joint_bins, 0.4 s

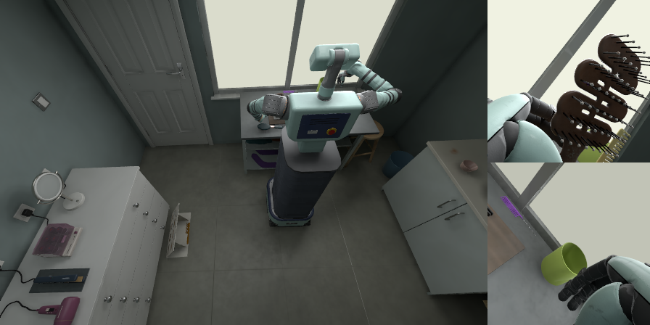R joints 38 64 -27 114 82 -100 72, 480 -303 1085, -6 -7 -100, 100 3 -6, 30, tips 12 18 105, 18 60 106, 3 61 105. L joints 48 28 -103 43 -93 -78 -62, 503 97 899, 0 -100 3, -98 -1 -20, 35, tips 12 -15 104, 17 -62 105, 2 -62 105. Torso joints 362. Base. Camera -808 372 1996, 57 2 -82, -1 -100 -4

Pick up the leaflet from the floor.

141 123 123 112 153 126 84 94 128 128 128 128 128 128 128 128 128 127 130 128 126 127 125 132 114 128 128 128 128 128 128 129 128 128 128 128 128 128
